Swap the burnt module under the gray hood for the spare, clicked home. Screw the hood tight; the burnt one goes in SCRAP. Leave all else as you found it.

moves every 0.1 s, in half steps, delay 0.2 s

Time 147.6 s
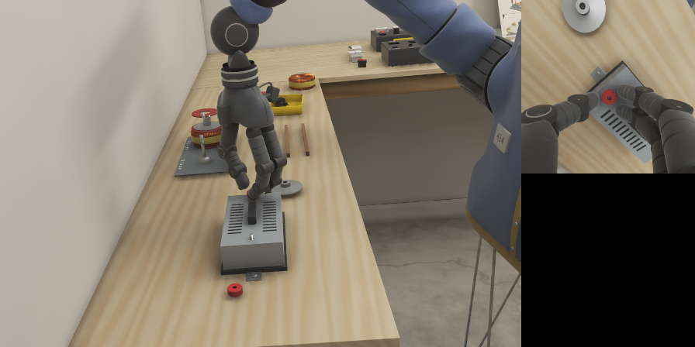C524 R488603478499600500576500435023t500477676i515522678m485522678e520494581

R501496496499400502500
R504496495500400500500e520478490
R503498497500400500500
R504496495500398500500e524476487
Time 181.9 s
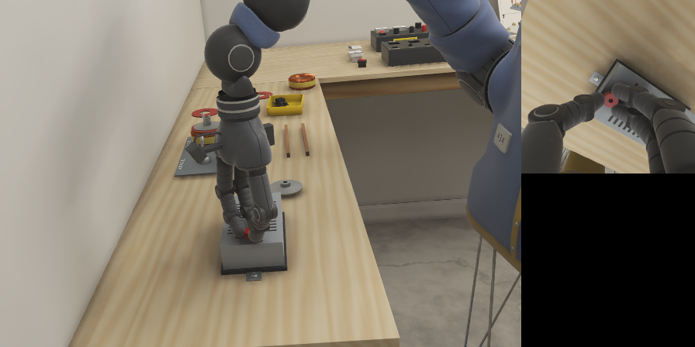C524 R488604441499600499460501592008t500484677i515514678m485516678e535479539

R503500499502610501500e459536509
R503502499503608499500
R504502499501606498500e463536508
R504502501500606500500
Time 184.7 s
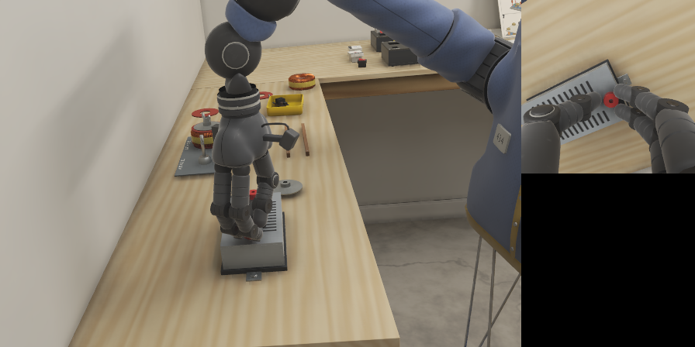C524 R489603442500600499459499409018t500478677i515518677m485521678e510505550

R499498497499400502500m500499500
R499496497500400500500e522474491
R499496497500398500500
R499496496500394500500
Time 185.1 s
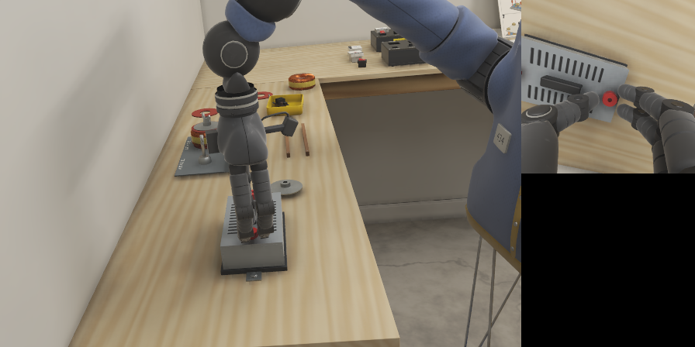C524 R488603442499600499522499402024t500476677i515522678m485524678e514499548

R501498496499396502500e528472487
R499498496499396502500
R501496496500394500500e533468484
R501498496500394500500
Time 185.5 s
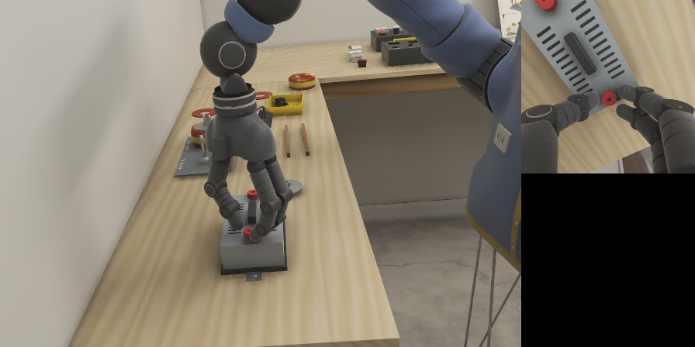C524 R488603442500600500582500443024t500476677i515522678m485523678e520492546

R502498494499394502500
R504498495499392502500e536472483
R503496497500390500500
R505496498500390500500e540470478
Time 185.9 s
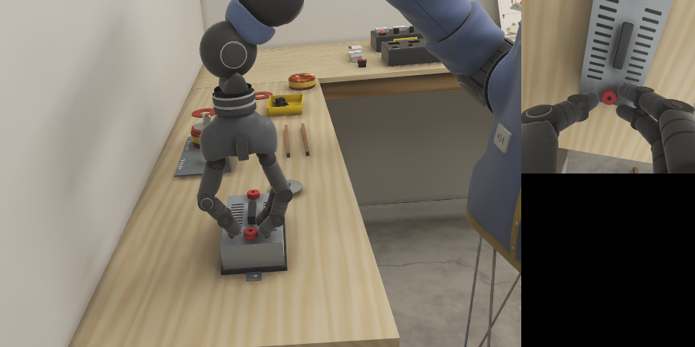C524 R487603441500600500597500526024t500476677i515522678m485523678e527485543

R503496497500390500500
R505496498499390502500
R505498498499390502500e540474478
R505496498498392499500
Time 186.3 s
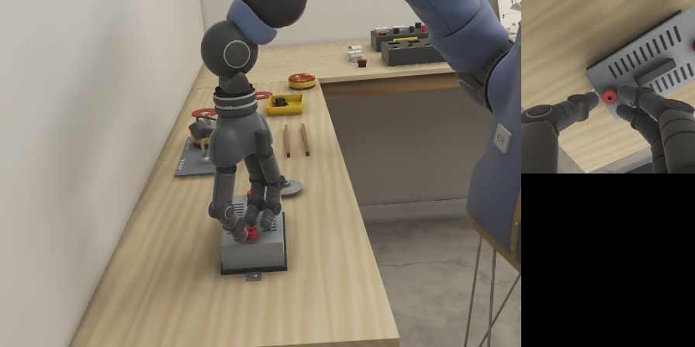C524 R488603441500600500548500588024t500476677i515522678m485523678e537478538

R505496498500390500500
R504498499500390500500e544478471
R504498501500388500500
R506500502500390500500
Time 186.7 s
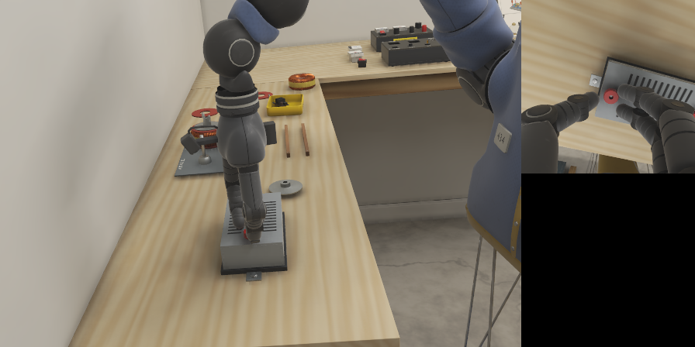C524 R489603441499600500471500596024t500476677i515522678m485523678e546473533

R504504501499392502500
R504504501499390502500t500502500m500499500
R504504501500400500500t500505500i500496500m500495500e515498480
R502502501500416500500t500505500e488506504
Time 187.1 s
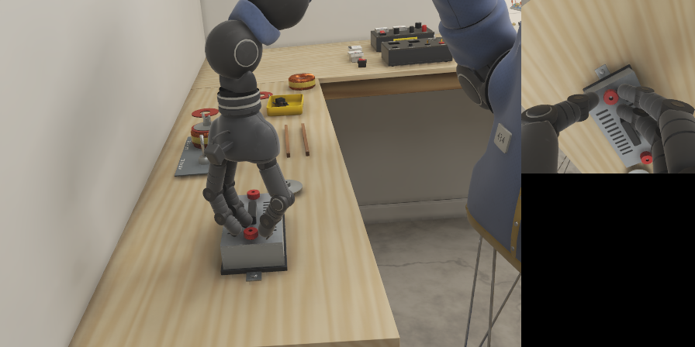C524 R489604441499600500411499545024t500476677i515522678m485523678e556468527

R499502502500446500500t500505500m500495500e474510514
Rt500505500i500496500m500495500
R504498499500496500500t500505500i500496500m500495500
R505498498t500500499m500495500
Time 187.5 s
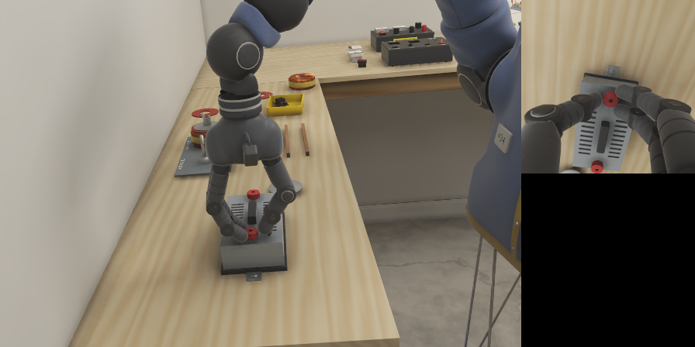C524 R489605442499600499401499487015t500481677i515519678m485518678e556468526

Rt500502499i500499500m500498499
Rt500505498i500496499m500495498
R503498497500508500500t500510497i500494498m500493497e483508505
R503498497500534500500t500508497i500495498m500494497e457518525
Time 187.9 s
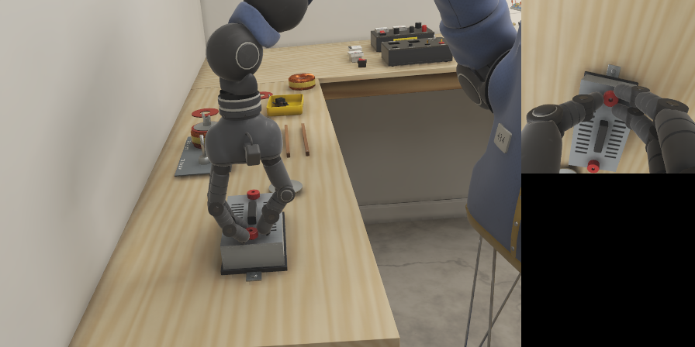C524 R489605442499600499401499485011t500483677i515517678m485516679e556468526

R503500497500564500500t500506498e430534543
R501500496500588500500t500506497i500495498m500492497e423540543
R501500496501602498500t500508497
R502500494501608498500i500495498m500492497
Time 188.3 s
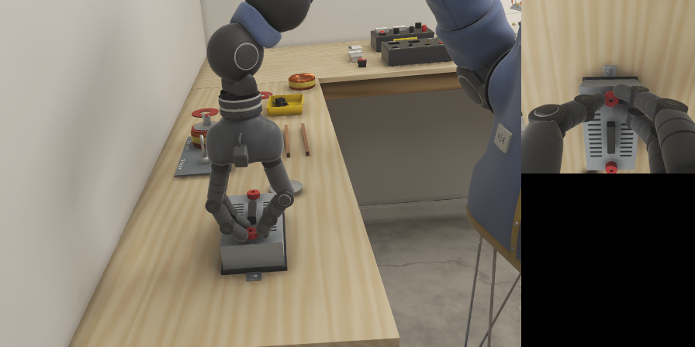C524 R489605441499600499401499516009t500484676i515516678m485516678e549471532

R502500494500610500500
R501500496502612501500i500494498
R501500498500612500500e456534512
R501502498500610500500
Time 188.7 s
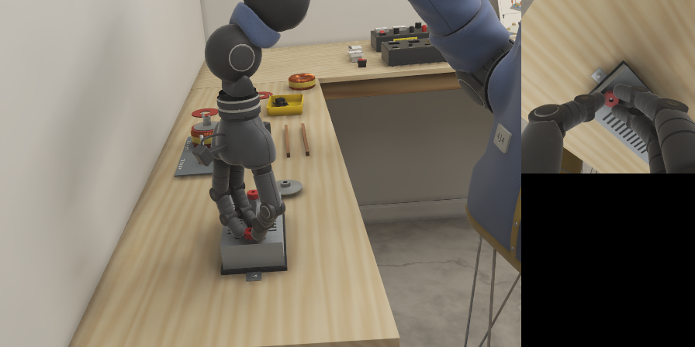C524 R489604441499600499441501581009t500485676i515516677m485516678e537478538

R501500498500610500500
R500502500501608498500
R502502501501606498500e462536506
R502502501503606499500
